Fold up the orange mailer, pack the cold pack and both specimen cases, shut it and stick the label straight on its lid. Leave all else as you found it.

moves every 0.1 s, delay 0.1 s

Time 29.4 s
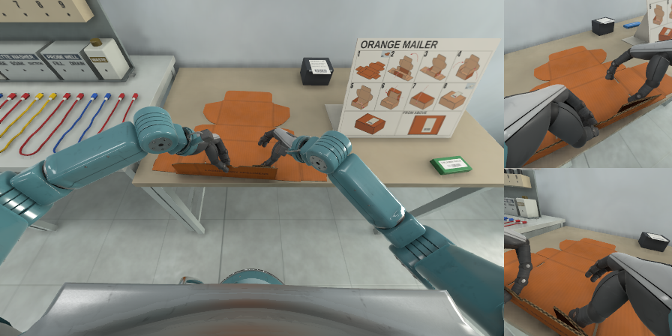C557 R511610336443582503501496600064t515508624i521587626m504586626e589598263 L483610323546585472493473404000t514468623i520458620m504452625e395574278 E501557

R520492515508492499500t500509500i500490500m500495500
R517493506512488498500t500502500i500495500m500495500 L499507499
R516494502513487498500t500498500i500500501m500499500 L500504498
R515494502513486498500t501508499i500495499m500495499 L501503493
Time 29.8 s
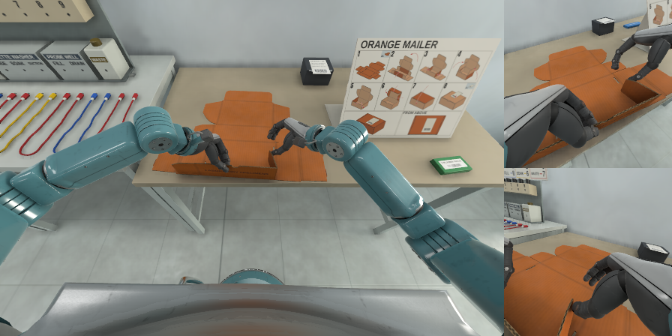C557 R519607342444583507488484598044t515517625i521576626m504576626e598593262 L483610323546585472493472404000t514468623i520458620m504452625e395574278 E501557

R515493502513486498500t500501500i500498500m500498500 L501503483499498500500
R515493502513486499500t500506499i500494499m500497499 L501503474499496500500
R515494502513486499500t500498500i500501500m500501500 L502503469498496501500
R516496503513487498500m500501500 L502504473499496501500
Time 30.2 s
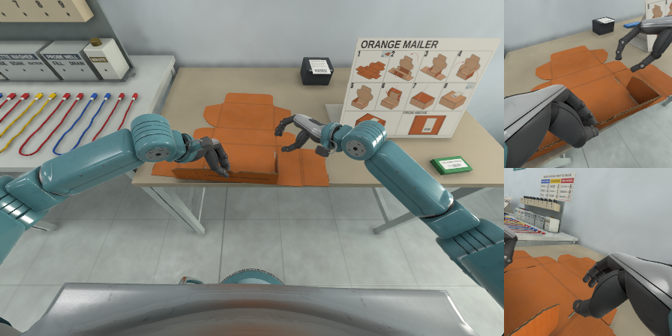C557 R526604342444582511467466588036t515522624i521572625m504573625e608586261 L484610315547585474496473404000t513468623i520458620m504451625e393575274 E501557

R517499503513487498500 L501505482
R517500503513486498500e511489497 L500506488502499500500
R517501504513486498500 L500508490508499501500
R517501504513486498500 L499510490512499501500
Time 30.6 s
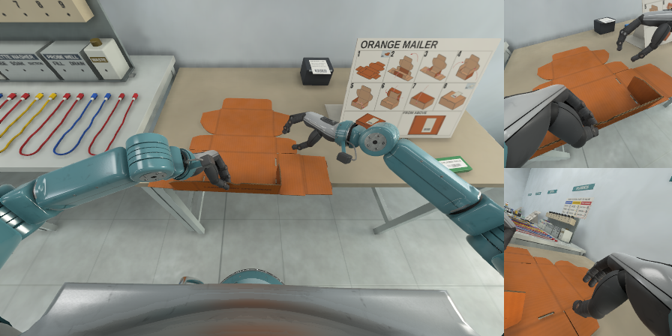C557 R533604344444581516450452572040t515520624i521574625m504574625e613581260 L484610308547586479499477403000t513468623i520458620m504451625e392578271 E501557

R517501503513486498500 L499511490513500500500e494507485
R516500503514486498500 L499510492512500500500
R516500503514486498500 L500510493510500501500
R515501504513486498500 L500509494507499501500
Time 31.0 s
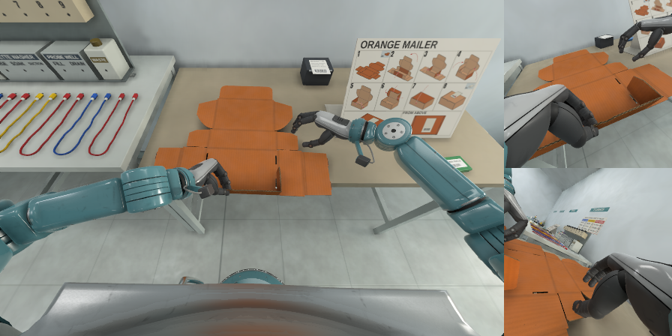C557 R540604345442579520436441549040t515519624i521574625m504574625e611584260 L484612305547588497499498400000t513468623i520458620m504451625e390581265 E501557

R513504505513486498500
R510506507513487498500 L499506499500500500500
R507509510513487498500
R504511513513486497500 Li499515490
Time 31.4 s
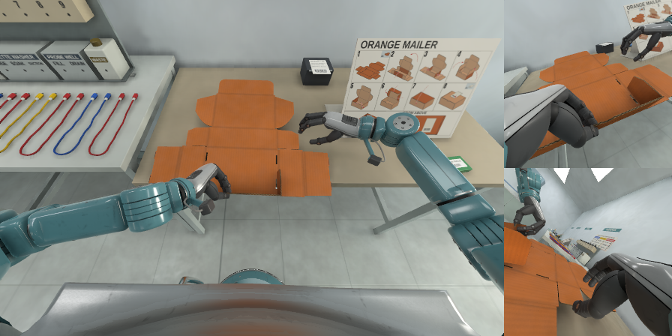C557 R545605348440576524427435523040t515519624i521574625m504574625e605586266 L484613304548588503499504400000t513468623i520458620m504451625e389581263 E501557

R502512514513486497500
R502512513513487498500
R503512512513487498500
R502510510511489498500
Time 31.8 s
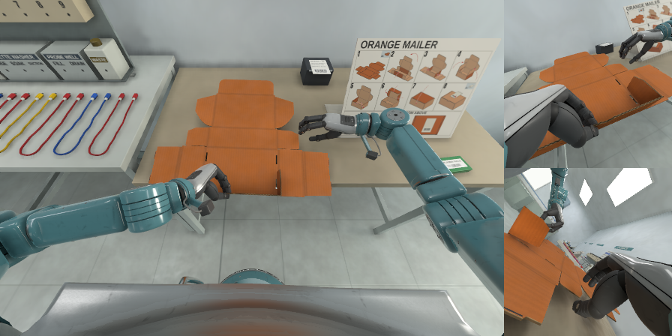C557 R546610353437573526424436494040t515519624i521574625m504574625e595582278 L484613304548588503499504400000t513468623i520458620m504451625e389581263 E501557

R501505506506494498500
hold
hold
R500501500
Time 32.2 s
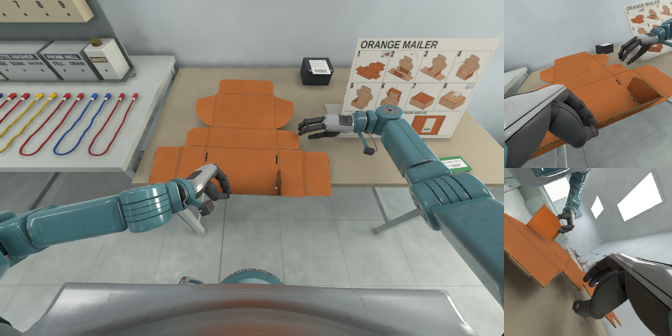C557 R547612356436572527424438483040t515519624i521574625m504574625e593580282 L484613304548588503499504400000t513468623i520458620m504451625e389581263 E501557

R496503499498501500500
R489506498496503501500
R482507498496504501500
R478505499
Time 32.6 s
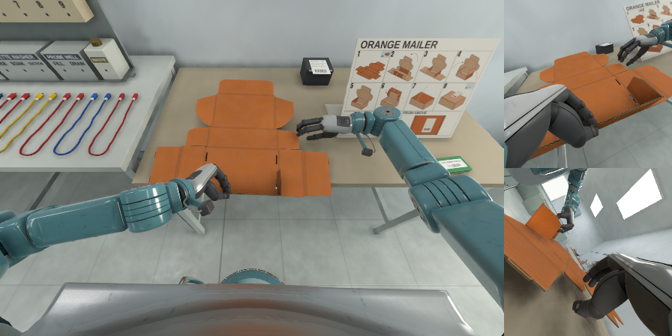C557 R544613355436572526424437488040t515519624i521574625m504574625e592583280 L484613304548588503499504400000t513468623i520458620m504451625e389581263 E501557

R479501501
R485500501
R492500500 Lt507465484i499516490m501510495
R497501500
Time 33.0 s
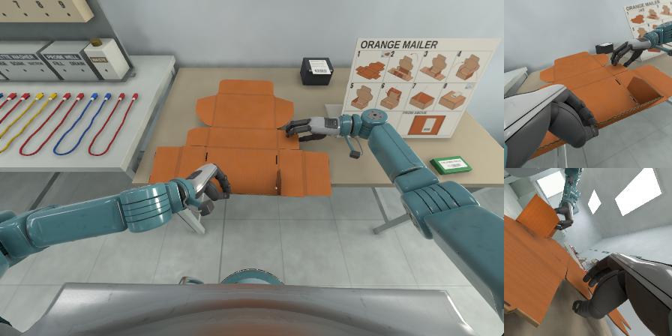C557 R536614355436573526423437489040t515519624i521574625m504574625e590585279 L484613304548588503499504400000t513468623i520458620m504451625e389581263 E501557

L500506501
R500500501 Li499517489m499512493
hold
hold
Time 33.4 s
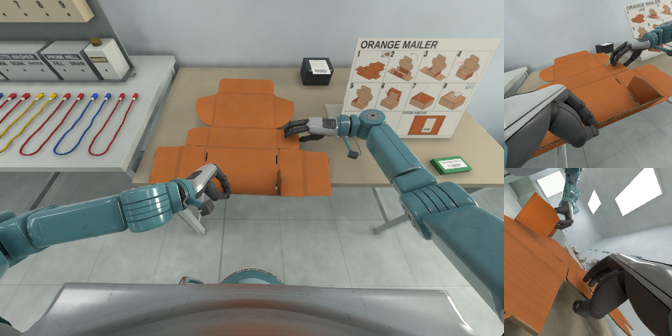C557 R536614355436572526423437489040t515519624i521574625m504574625e590585279 L484613304548588503499503400000t513468623i520458620m505452625e390582263 E501557

Rt500502500i500498500m500498500 Lt508465483i499516489m500510494
Rt500505500i500496500m500495500
Ri500496500
Rt500504500i500496500m500495500
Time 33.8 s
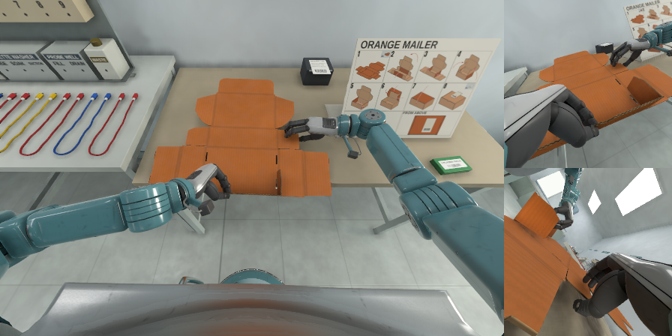C557 R536614355436572526423437489032t515523624i521571625m504570625e590585279 L484613304548588503499504400000t514468623i520459620m505452625e390581263 E501557

Rt500503500i500496500m500495500
Rt500503500i500496500m500495500
Rt500503500i500496500m500495500
Rt500503500i500496500m500495500
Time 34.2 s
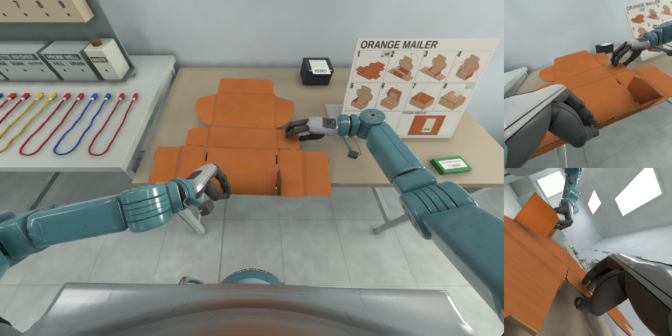C557 R536614355436572526423437489024t516527624i521566625m504564625e590585279 L484613304548588503499504400000t514468623i520459620m505452625e390581263 E501557

Rt500504500i500496500m500495500
Ri500496500m500498500
Rt499499500i500495500m500501500
Ri500495500
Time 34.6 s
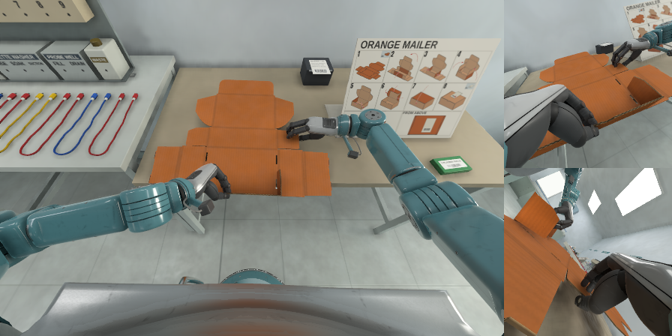C557 R536614355436572526424437489018t515529624i521561625m504562626e590585279 L484613304548588503499504400000t514468623i520459620m505452625e390581263 E501557

Rt500501500i500499500m500499500
Rt501516496i499493497m500494498
Rt503532488i499483492m500489495
Rt505539480i499475487m500486493
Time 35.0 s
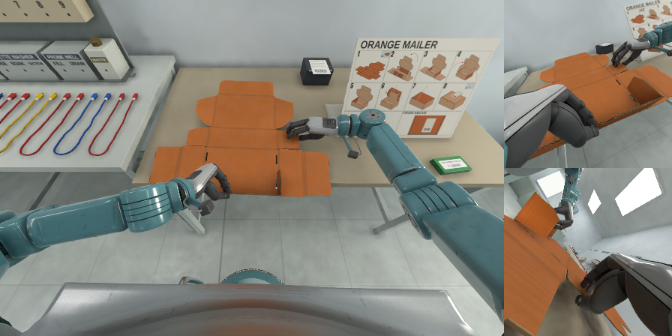C557 R536614355436572526424436489004t515538622i521558624m504558624e590585279 L484612304548588503499504400000t514468623i520459620m505452625e389581263 E501557

Rt504529485i499476488
Ri499475487m501489495
R501500501m501489495
R501499500t504527485i499475487m501489495
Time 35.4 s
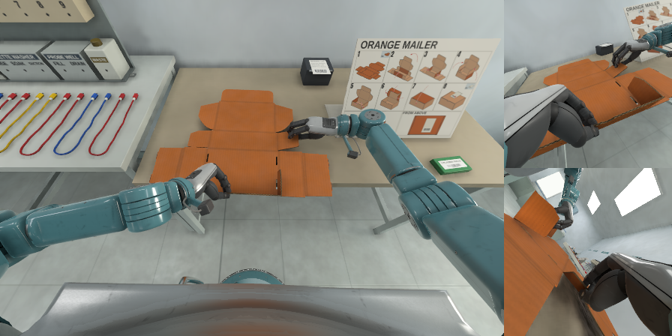C557 R535613355436572526424436489000t516541621i521556624m504555623e590585280 L484612304548588503499504400000t514468623i520459620m505452625e389581263 E501557

R501497500m501489495
R501496500499501498500
R500495499
R500495499500501496500e510497497
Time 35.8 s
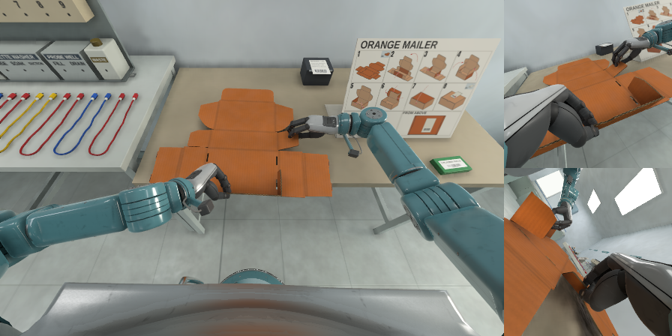C557 R535611354437573526423437490000t516541621i521555624m504555623e591585278 L484612304548588503499504400000t514468623i520459620m505452625e390581263 E501557

R499494500500501493500
R497493499500502491500
R496491499499502489500
R495491499499503487500t503529485i498475487m501488494
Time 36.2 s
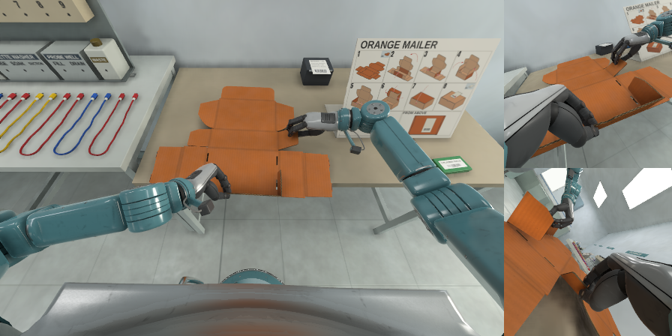C557 R534609354447580527416447492000t516541621i521555623m504554623e596583277 L484612304548588503499504400000t514468623i520459620m505452625e389581263 E501557

R492490499499503485500
R491490499499503484500
R490491499499503483500
R489492499500504484500
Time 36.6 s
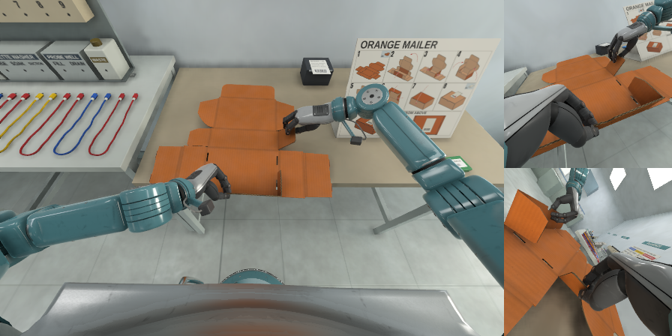C557 R531605353468591528405468497000t516541622i522554624m504554623e599577280 L484613304548588503499504400000t514468623i520459620m505452625e390581263 E501557

R488493500500504484500
R488494500499503484500
R488495500499503484500
R488497500499503485500
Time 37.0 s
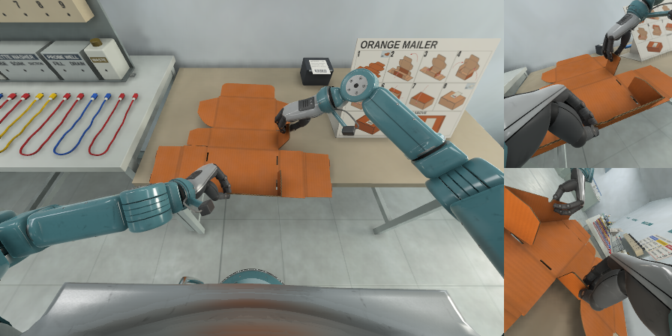C557 R527603353492595529400491502000t516541622i522554624m504553623e597572285 L484613304548588503499503400000t514468623i520459620m505452625e390581263 E501557

R489498501499503486500
R490498501499503487500
R492499501500502489500
R495499500500501493500
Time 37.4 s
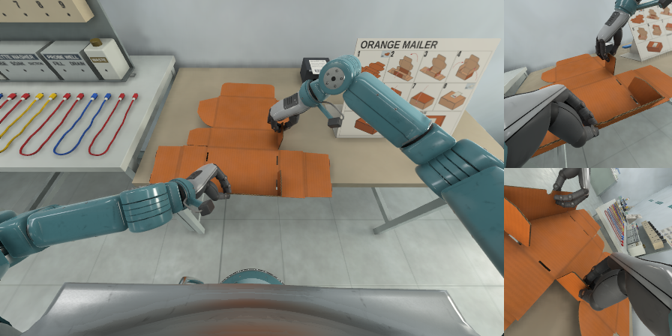C557 R524602353512595528401510507000t516541622i522553624m504554624e591567291 L484613304548588503499503400000t514468623i520459620m505452625e390582263 E501557

hold
hold
hold
R500503501499501500500 L500503504493502502500
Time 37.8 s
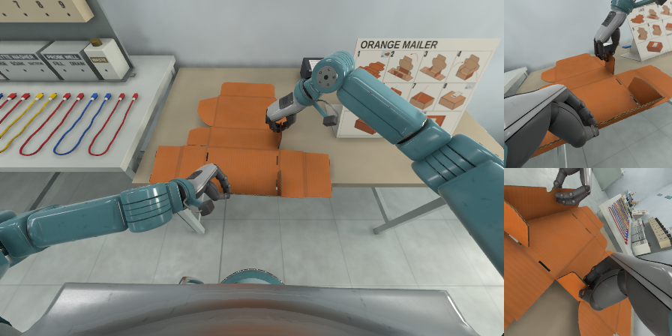C557 R523602353514595528401512507000t516541622i522553624m504554624e590567292 L484613304548588503499503400000t514468623i520459620m505452625e390582263 E501557

R500507502 L500501508487505502500
R500511502501500501500 L500500510485504502500
R500514501503500501500 L500499511485501501500
R501515501505500501500 L500499511484500501500
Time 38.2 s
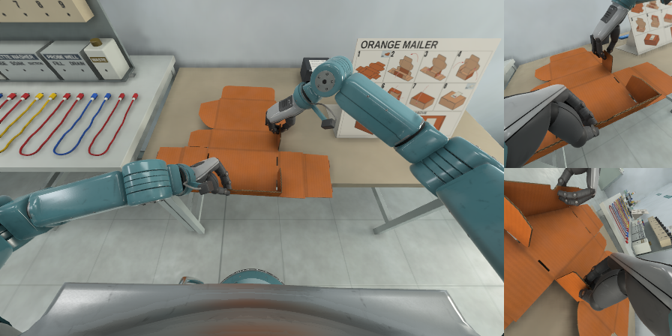C557 R523606353513595529401511508000t516542622i522553624m504554624e590569290 L484611307546587484495485401000t514468623i520458620m505452625e391577270 E501557

R500514503505499501500 L500500513485500501500
R499509509505498501500 L500500516490499500500t508464483m500509496
R499504516505497501500 L501500518496498500500
R498501521505496501500 L502501521499497500500m499509495
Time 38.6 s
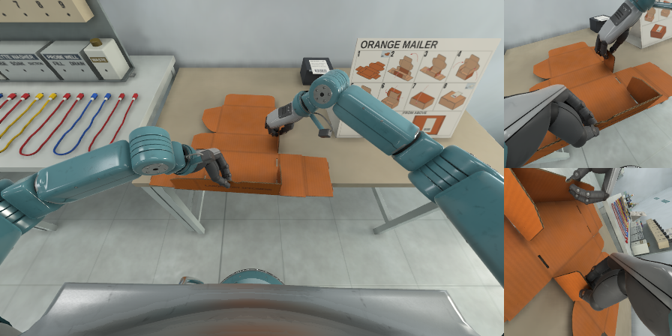C557 R523610357511593536401509506000t515542621i522553624m504554624e590571289 L485610312546584472496471404000t515468623i520458620m508453625e393575275 E501557

R498500523506496501500t503528485i497476486m501488493 L502502523500497501500m498512492
R498499519506497502500 L501504520500497501500t507468485i499515491m498510494e506497508
R500499511506498502500 L500506514t508464482i498516489m500507496
R500498500511499501500 L499509507m500504498
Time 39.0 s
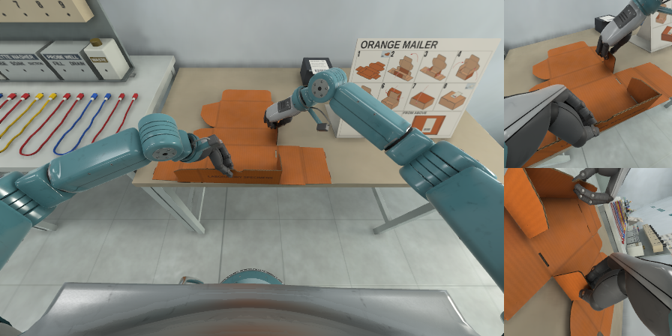C557 R522610365507590544400506502000t516542622i522553624m507554624e587571291 L486610320547584474499471404000t515468623i520458620m505454624e396574279 E501557

R501498492516499500500 L499510503m500505497
R500498489516500500500e522509484 L499510502t505464483i499512493m500511493
R500499491513500500500
R500499492511499501500
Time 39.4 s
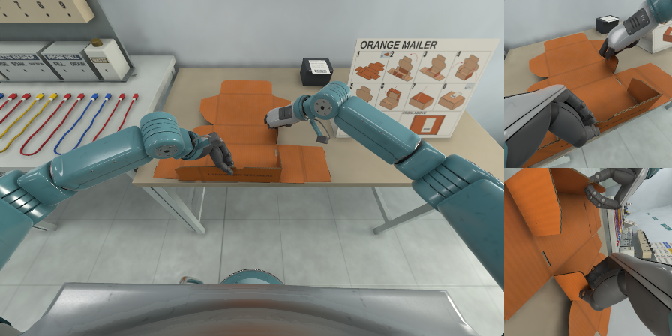C557 R522608363506578562400505503000t515541622i522553624m507553624e594574285 L486611321547584474499471404000t515469623i520459620m505455624e396574279 E501557

R500500492511499501500t504528485
R500500492511500500500
R500501491511500500500 L499510502
R500501491510499500500
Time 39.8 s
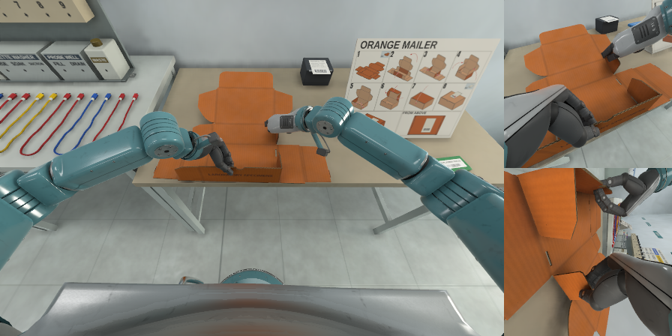C557 R522607360505567574400504503000t515541622i522553624m507553624e598579279 L486610321547584474499471404000t514469623i520459620m504455624e397574279 E501557

R500502491510499500500
R500503492510500500500
R500504492510500500500
R500504493510500500500t505528485m498488493
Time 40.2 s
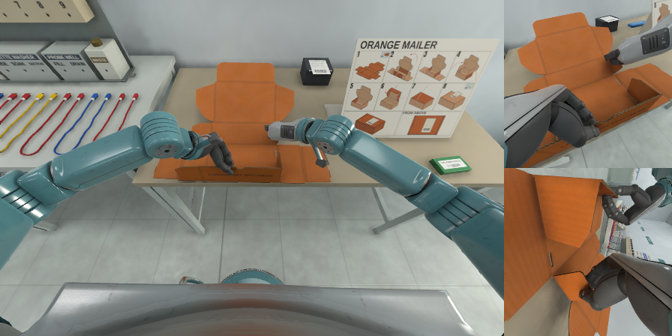C557 R522607357504554584400503503000t515541622i522553624m507553624e600583273 L486611321547584474499471404000t514469623i520459620m504455624e397574279 E501557

R501505493509500500500 L499510502
hold
hold
R500503500500500499500
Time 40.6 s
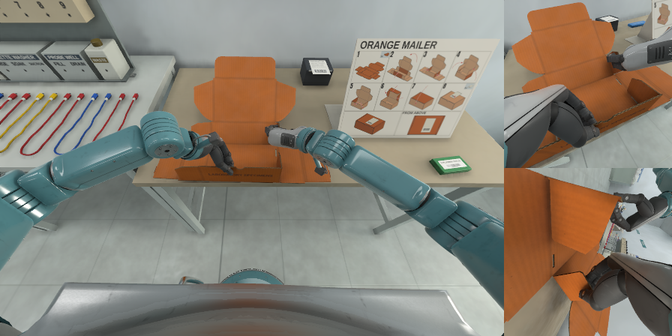C557 R523607355504547588400502503000t515541622i522553624m505553624e601586269 L486611321547584474499471404000t514469623i520459620m504455624e397574279 E501557

hold
hold
Rt506525488i498478488m500489494
R500504499499500500500t505520492i498482491m500491495
R500504494t505516494i498484493m500492496
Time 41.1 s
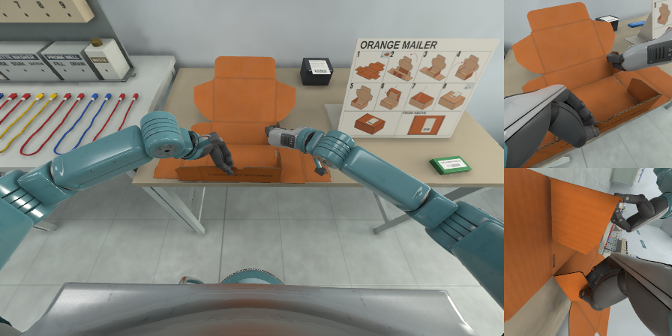C557 R522607355503547588400502503000t515540622i520552624m505553624e601587269 L486611321547584474499471404000t514469623i520459620m504455624e397574279 E501557

R500504489498501500500t504515494i499486493m499494496
R501506486497502501500t504514495i497488494m499495497
R501507486i496489494m500497498
R501507486497501500500t505513495i500490495m500497499
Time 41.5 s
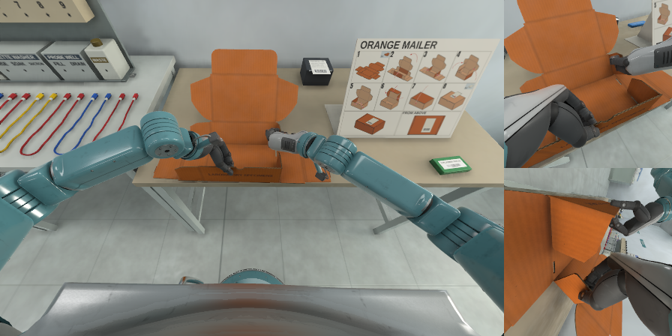C557 R523607350504548588400501504000t514538623i521551623m504552623e602588266 L486611321547584474499471404000t514469623i520459620m504455624e397574279 E501557

R500508487497501500500t506515495i499489495m500496499
R500510487497501501500t505515495
R501511488497502501500i499490496m500497499
R502512488497502500500t505515495
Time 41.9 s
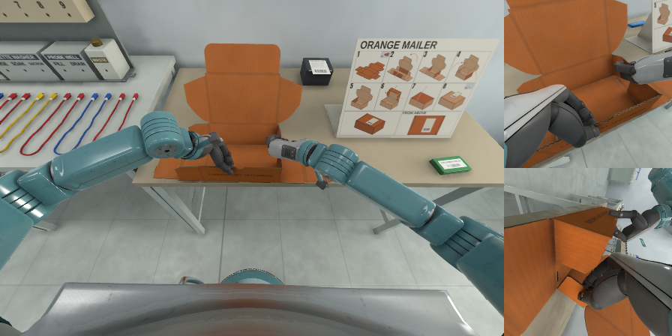C557 R523610345505550587400500505000t515538624i520551623m504551623e603590262 L486611321547584474499471404000t514469623i520459620m504455624e397574279 E501557

R501512490
R502510494502501500500
R503508497507500500500i500491496m501497499
R502507498510501499500
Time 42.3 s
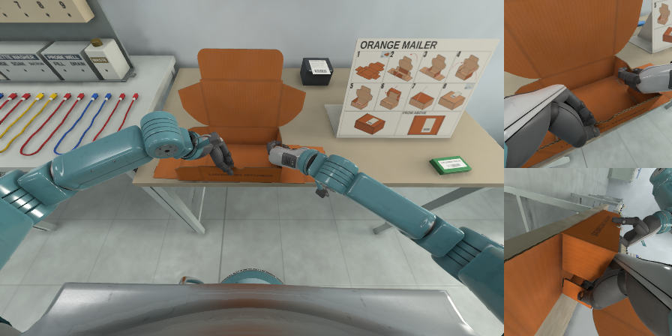C557 R523612342505545589400500506000t515538624i520550624m504552623e603593257 L486611321547584474499471404000t514469623i520459620m504455624e397574279 E501557

R499507499510502499500
R492508500506505499500
R486510500502508499500t501517494i499492497m500496499
R489509500501507499500
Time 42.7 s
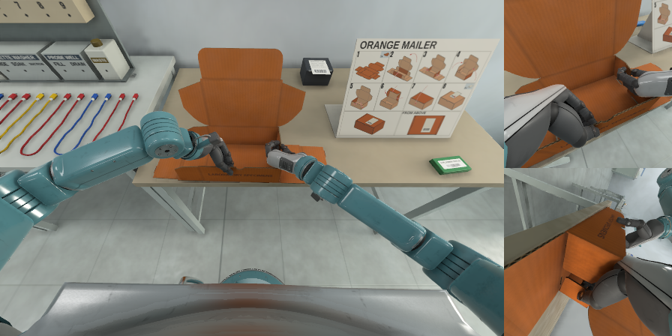C557 R521612342511538592401500512000t516538624i521551624m505552624e596599253 L486611322547584474499471404000t514469623i520459620m504455624e396574279 E501557

R495509500501504499500
hold
hold
Rt503520492i499488495m500494497 L500506501499500501500
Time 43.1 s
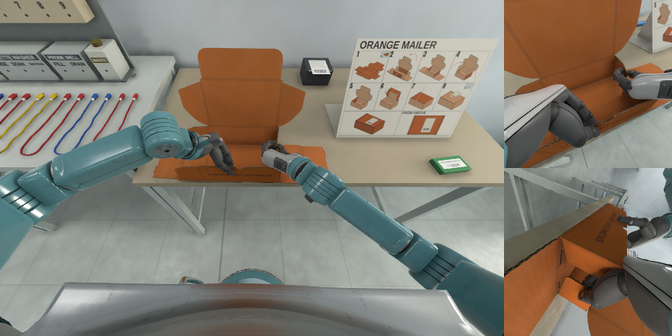C557 R520612342512538592401500514000t515539624i521551624m504552624e594600253 L486611322547584474499471404000t514469623i520459620m504455624e396574279 E501557

Rt505532483i499480489m501490494 L500503499499501501500
R496508499501499499500t506537479i498476486m501488493 L500502496500498500500
R495508499502495499500i499476486m500488493 L500503492500494500500
R494507498502492499500t506537479 L501503488500491500500i499513492m501512492
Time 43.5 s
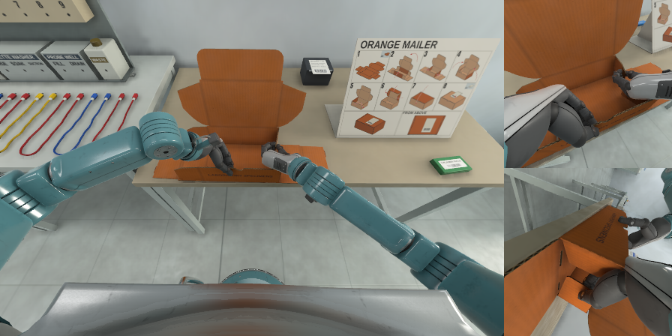C557 R519612342508538592400500509000t516539624i521551624m508551624e596599253 L486610319548584476502472404000t514469623i520459620m504453625e396575278 E501557

R494507498501492499500 L501503486499490500500
R495507499501493500500 L501503488499491500500
R497507499501495500500 L502503492499494500500
R499507500 L502503496
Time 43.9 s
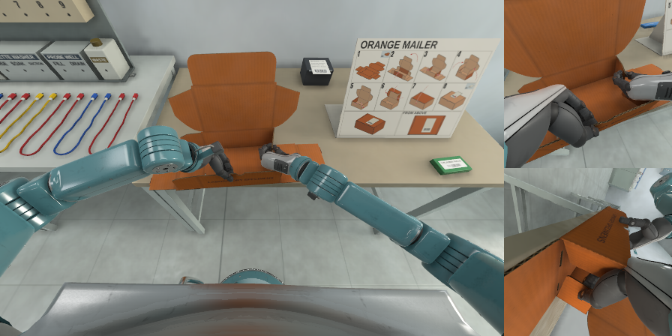C557 R516612341498537593400500498000t516539624i521551624m508551624e600595257 L486610315550585482513472405000t513468623i520459620m504453625e397577276 E501557

L501503498498499500500
Rt507537478m497487493 L501503499
hold
hold
